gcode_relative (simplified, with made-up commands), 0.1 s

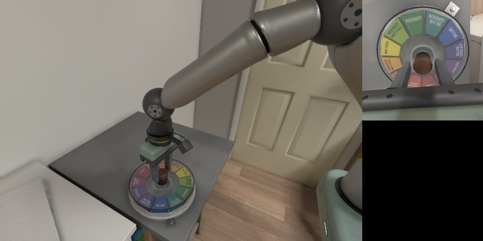R 579 208 893, 0 0 -100, 14 99 0, 46. Base. Camera 353 525 1302, 40 -76 -51, -88 -48 3

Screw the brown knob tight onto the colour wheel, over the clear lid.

G91 G1 X-0.5 Y-0.2 Z0.6 A0.0 B0.0 C12.1 S45.7
